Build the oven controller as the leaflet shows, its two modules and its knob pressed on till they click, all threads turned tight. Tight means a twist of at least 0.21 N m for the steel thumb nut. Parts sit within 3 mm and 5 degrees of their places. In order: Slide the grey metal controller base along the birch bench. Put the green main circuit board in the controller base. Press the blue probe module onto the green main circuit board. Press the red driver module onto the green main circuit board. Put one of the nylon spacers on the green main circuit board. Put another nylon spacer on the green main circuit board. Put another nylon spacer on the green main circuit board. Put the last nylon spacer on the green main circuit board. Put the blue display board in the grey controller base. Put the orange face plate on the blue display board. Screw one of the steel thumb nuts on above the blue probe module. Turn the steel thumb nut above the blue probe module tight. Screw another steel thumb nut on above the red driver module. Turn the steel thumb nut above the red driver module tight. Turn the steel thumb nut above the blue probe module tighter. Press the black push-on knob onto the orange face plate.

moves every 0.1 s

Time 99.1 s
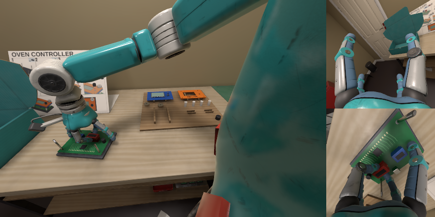C536 R439575313499600502508498600013t500489621i575500622m500514621r425500622e504503337 L387492184439507579577483561126t500573623i573500623m500427623r427500623e461472085 E445536

hold
R501510500
R502512500
R502513500
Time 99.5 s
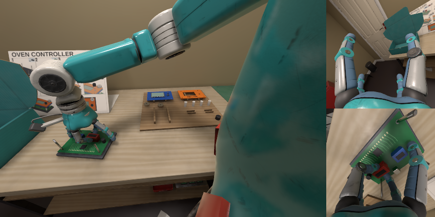C536 R439575313498600502508498600013t500489621i575500622m500515621r425500622e504503337 L387492184439506579577483561126t500573623i573500623m500427623r427500623e461472085 E445536

R501514500
hold
Rt500530474m500458458
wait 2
R500505501
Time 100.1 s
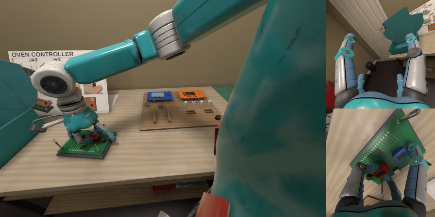C536 R439575313498600502508498600012t500489620i575500622m500515621r425500622e504503337 L387492184439506579577483561126t500573623i573500623m500427623r427500623e460472085 E445536

R499499501
R499497501
R499497501
R500498500
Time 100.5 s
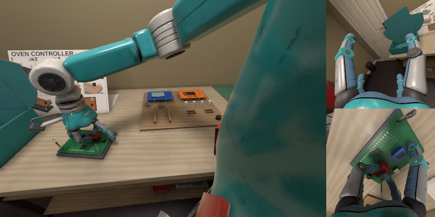C536 R439574313499600502508498600013t500489620i575500622m500515621r425500622e505502337 L387492184439507579577483561126t500573623i573500623m500427623r427500623e461472085 E445536

hold
hold
hold
R501498500
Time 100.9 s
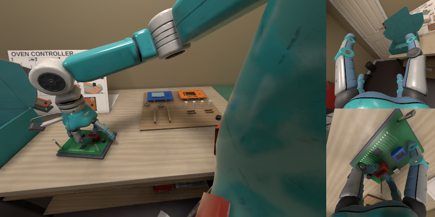C536 R439574313499600502508498600013t500489620i575500622m500515622r425500622e505502337 L387492184439507579577483561126t500573623i573500623m500427623r427500623e461472085 E445536

R501496500
R501495500
R500493500
R500492499
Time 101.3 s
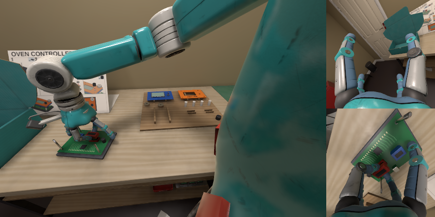C536 R439572313499600502508498600013t500489620i575500622m500515622r425500622e505502338 L387492184439507579577483561126t500573623i573500623m500427623r427500623e461472085 E445536

R501494499
hold
hold
R500499500
hold
R500499500
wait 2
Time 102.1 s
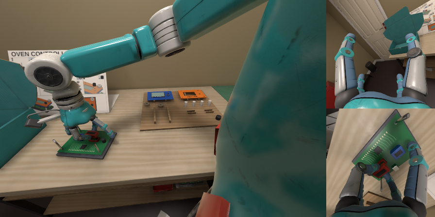C536 R439571313499600502508498600013t500489620i575500622m500515622r425500622e505501338 L387492184439507579577483561126t500573623i573500623m500427623r427500623e461472085 E445536

R499502500501500497500
R498505500501499495500
R499503499
hold
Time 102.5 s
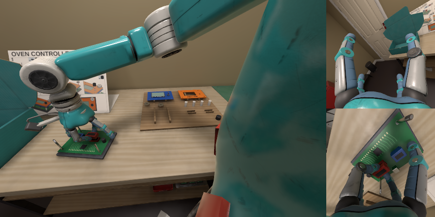C536 R439573313504600503506497600013t500489620i575500622m500515622r425500622e503502336 L387492184439507579577483561126t500573623i573500623m500427623r427500623e461472085 E445536

R501499500
hold
hold
R500500500
R501502500
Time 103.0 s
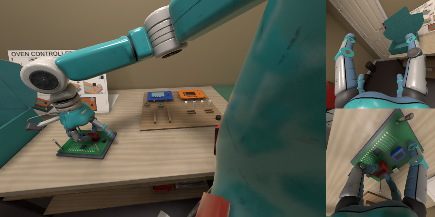C536 R439573313504600503507497600013t500489620i575500622m500515622r425500622e502502336 L387492184439507579577483561126t500573623i573500623m500427623r427500623e461472085 E445536

R501503499
R501503500
R501503500
R501504500
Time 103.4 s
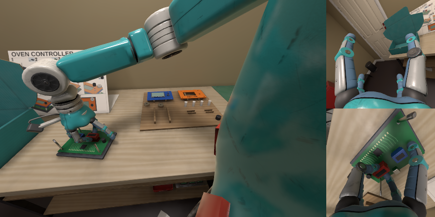C536 R439574313503600503507497600013t500489620i575500622m500515621r425500622e502502336 L387492184439507579577483561126t500573623i573500623m500427623r427500623e461472085 E445536

hold
hold
R501505500
R501507500
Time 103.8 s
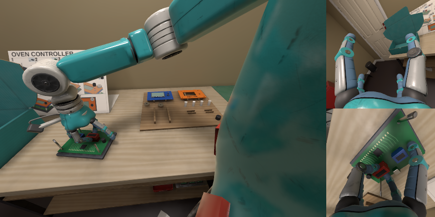C536 R439575313503600503507497600013t500489620i575500622m500515621r425500622e502502336 L387492184439507579577483561126t500573623i573500623m500427623r427500623e461472085 E445536

R501508499
R501509500
R501509500500500499500
hold
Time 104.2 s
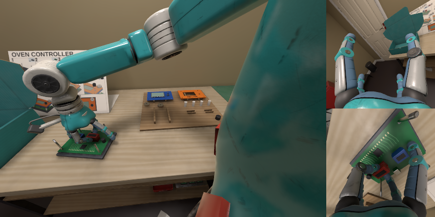C536 R438575313503600503507496600013t500490620i575500622m500515621r425500622e502503335 L387492184439507579577483561126t500573623i573500623m500427623r427500623e461472085 E445536

hold
R501510500
R501512500
R501514500
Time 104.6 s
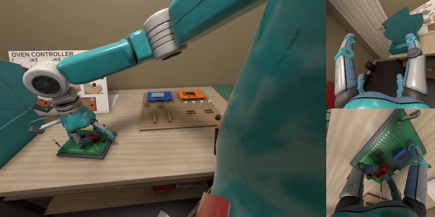C536 R439575313504600504507496600013t500490620i575500622m500515621r425500622e502503335 L387492184439506579577483561126t500573623i573500623m500427623r427500623e460472085 E445536

R500514500
hold
Rt500528476
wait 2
R500513501
hold
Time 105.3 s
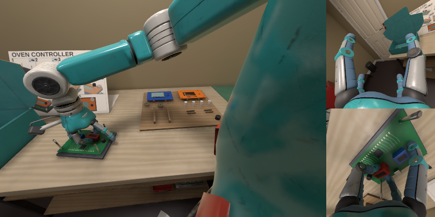C536 R438576313503600504507496600012t500490619i575500622m500516621r425500622e502503335 L387492184439506579577483561126t500573623i573500623m500427623r427500623e460472085 E445536

R501514502
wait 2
R500506501
R500500501
R500498501
